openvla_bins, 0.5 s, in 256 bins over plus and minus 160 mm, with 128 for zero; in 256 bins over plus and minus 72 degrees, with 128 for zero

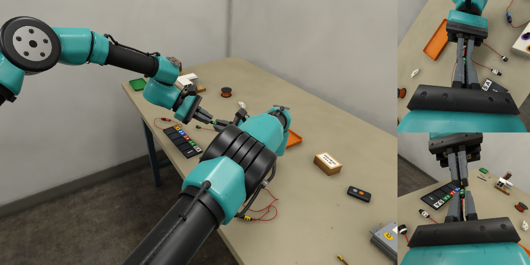R 69 -22 883, -85 -27 46, 43 -86 29, 9. L 29 -46 871, 86 48 15, -43 86 -29, 4. Camera 600, -4 -81 -59

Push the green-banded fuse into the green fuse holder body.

128 128 128 128 128 128 0 123 126 130 128 128 128 1
